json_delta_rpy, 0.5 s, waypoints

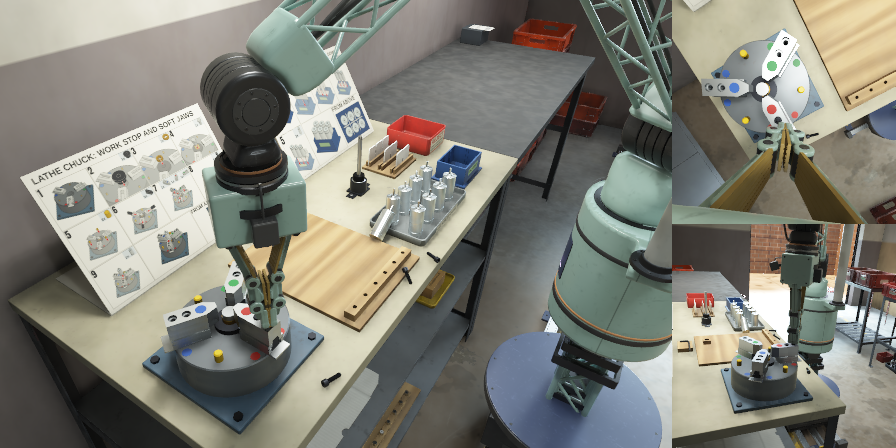R 474 755 159, 0 0 -100, -59 -80 0, 0. Base. Camera 94 1133 701, 45 -67 -58, -83 -56 1

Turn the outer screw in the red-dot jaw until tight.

{"arm": {"position": {"x": -0.3, "y": 0.4, "z": 0.0}, "rotation": {"roll": -0.3, "pitch": -0.2, "yaw": 47.6}}, "base": {"forward": 0.0, "left": -0.1, "turn_left": 0.0}}
